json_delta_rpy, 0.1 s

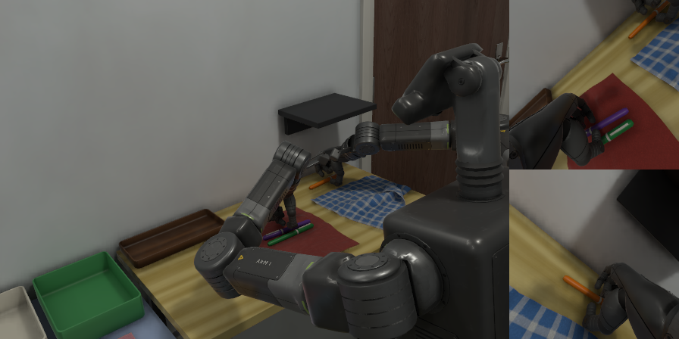R 689 -266 7, 21 0 -98, 98 5 21, 16, tips 17 24 106, 17 67 107, 6 43 74, -10 40 66, -22 39 60. L 551 2 13, -21 1 -98, -98 4 21, 7, tips 18 -30 106, 18 -60 109, 7 -45 63, -10 -43 56, -22 -42 51. Base. Camera -318 650 672, 76 -50 -41, -58 -81 -8

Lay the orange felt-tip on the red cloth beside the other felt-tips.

{"right": {"position": {"x": 0.4, "y": -0.1, "z": -2.1}, "grip": 0.11, "thumb": {"thumb_x": 0.0, "thumb_y": 1.4, "thumb_z": 0.0}, "index": {"index_x": 0.3, "index_y": -1.2, "index_z": 0.0}}, "left": {"position": {"x": 0.3, "y": 0.2, "z": 11.9}, "grip": 0.16, "thumb": {"thumb_x": 0.0, "thumb_y": -0.9, "thumb_z": 0.1}, "middle": {"middle_x": 0.0, "middle_y": 0.0, "middle_z": 3.0}}}
